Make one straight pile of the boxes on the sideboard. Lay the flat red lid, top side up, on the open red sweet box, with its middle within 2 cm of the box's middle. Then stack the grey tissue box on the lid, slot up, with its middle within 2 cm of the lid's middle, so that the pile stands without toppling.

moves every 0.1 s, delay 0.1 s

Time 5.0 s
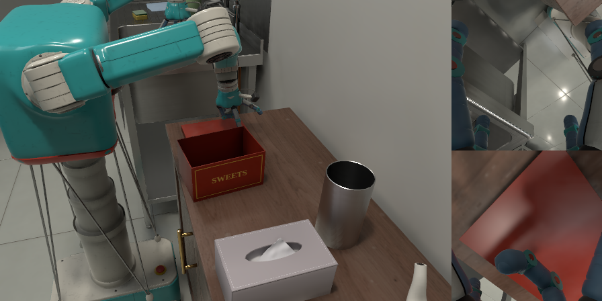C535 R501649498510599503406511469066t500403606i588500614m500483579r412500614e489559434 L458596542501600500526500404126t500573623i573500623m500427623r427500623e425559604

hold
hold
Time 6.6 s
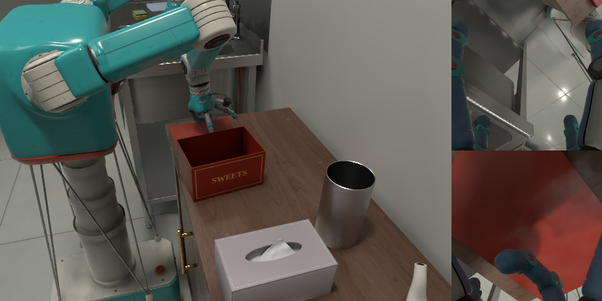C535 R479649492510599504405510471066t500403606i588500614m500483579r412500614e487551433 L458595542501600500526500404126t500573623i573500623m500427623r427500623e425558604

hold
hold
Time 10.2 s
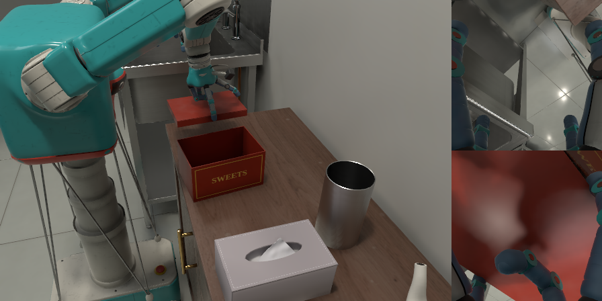C535 R482623477510600501406509467066t500403606i572500621m500483579r425500620e484535416 L458595542501600500526500404126t500573623i573500623m500427623r427500623e425558604

R514491450498498501500
R514497449498498501500
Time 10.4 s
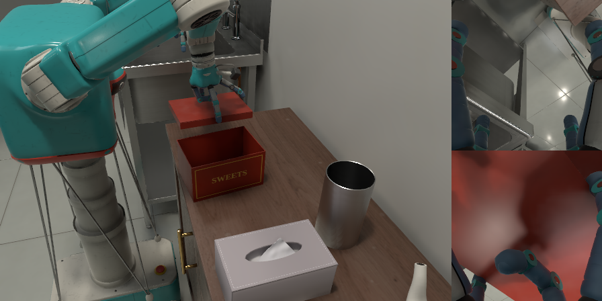C535 R486619464509600499407508465066t500403606i572500621m500483579r425500620e482533399 L458595542501600500526500404126t500573623i573500623m500427623r427500623e425558604

R514501449498498500500e490502454
R512504458498499500500
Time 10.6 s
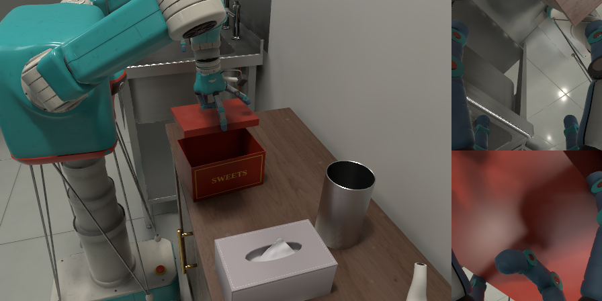C535 R490620452508600498407507463066t500403606i572500621m500483579r425500620e480534389 L458595542501600500526500404126t500573623i573500623m500427623r427500623e425558604

R509505468
R506507479499499500500
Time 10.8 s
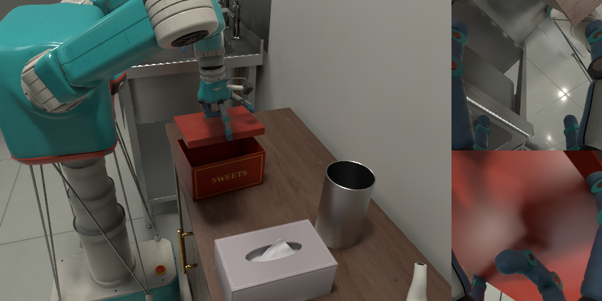C535 R492621445508600497407507463066t500403606i572500621m500483579r425500620e478535382 L458595542501600500526500404126t500573623i573500623m500427623r427500623e425558604

R503508487499499500500
R501505494
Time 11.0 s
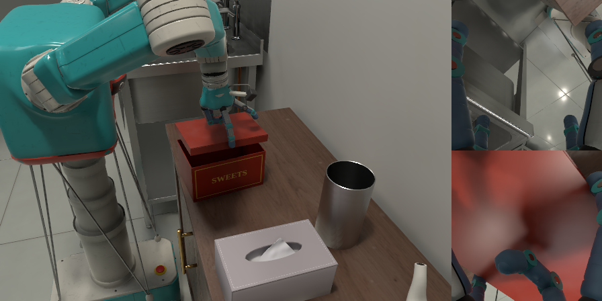C535 R493623442508600497408506462066t500403606i572500621m500483579r425500620e478537380 L458595542501600500526500404126t500573623i573500623m500427623r427500623e425558604

hold
R499499500
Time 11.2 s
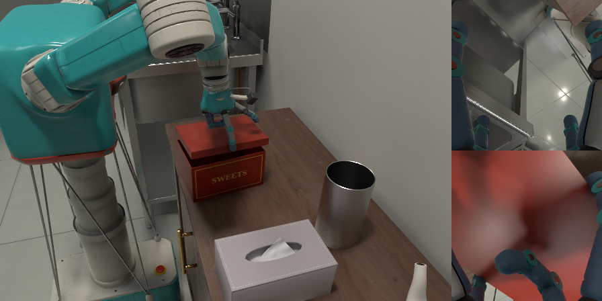C535 R493624442508600497408506462066t500403606i572500621m500483579r425500620e478537380 L458595542501600500526500404126t500573623i573500623m500427623r427500623e425558604

hold
hold
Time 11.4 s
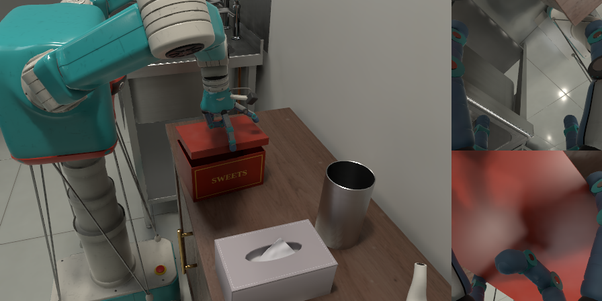C535 R493624442508600497408506462066t500403606i572500621m500483579r425500620e478537380 L458595542501600500526500404126t500573623i573500623m500427623r427500623e425558604

R499500500
R499501501499501500500
